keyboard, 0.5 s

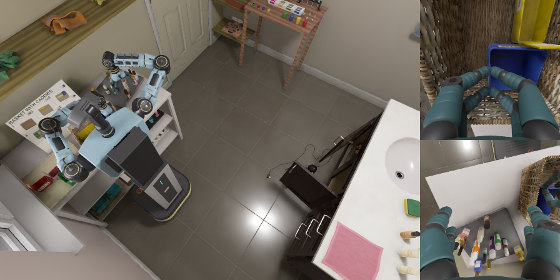R -604 1178 991, 4 100 -5, -74 0 -68, 112, tips 19 -66 131, 19 66 131, -19 66 131, -19 -66 131. L -716 1312 836, -2 100 1, -71 -2 71, 0, tips 19 7 129, 19 -7 130, -19 -7 129, -19 6 130. Base. Camera 2210, -3 90 44, 100 3 0

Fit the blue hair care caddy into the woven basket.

L> z8 thumb 0 11 3 index 0 -17 5 middle 0 -14 4 ring 0 15 6
